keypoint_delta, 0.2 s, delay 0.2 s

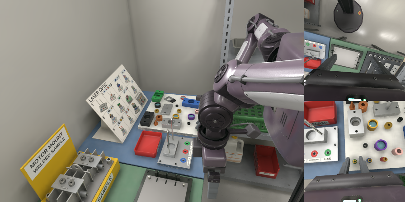R 177 741 842, -48 87 15, 29 0 96, 28. L 108 479 350, 0 100 0, -12 0 -99, 110. Base. Camera 782, -5 56 83, 100 9 0

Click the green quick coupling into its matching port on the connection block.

R500521500 L500500500 B500500500
